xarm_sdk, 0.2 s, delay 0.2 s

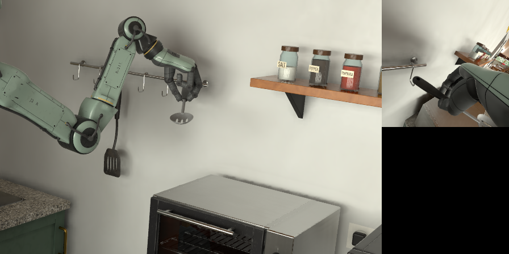R 287 641 257, 7 29 -95, 84 49 21, 14, tips 19 37 149, 30 70 150, 8 69 149, -14 52 68. Camera 1344 -975 551, -53 83 -20, 83 55 8
arm.set_servo_cartesian([286.7, 641.2, 257.3, 167.6, -12.5, 123.0])
arm.set_gripper_position(101)
arm.move_thumb(19.4, 37.1, 148.6)
arm.move_index(30.1, 70.4, 150.2)
arm.move_middle(8.5, 69.4, 149.2)
arm.move_ring(-13.7, 52.1, 67.7)

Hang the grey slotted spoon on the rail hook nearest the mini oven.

arm.set_servo_cartesian([280.9, 646.6, 258.4, 167.0, -12.5, 120.5])
arm.set_gripper_position(0)
arm.move_thumb(22.7, 64.9, 138.7)
arm.move_index(27.8, 55.8, 145.0)
arm.move_middle(7.4, 57.5, 143.3)
arm.move_ring(-13.7, 52.2, 67.7)
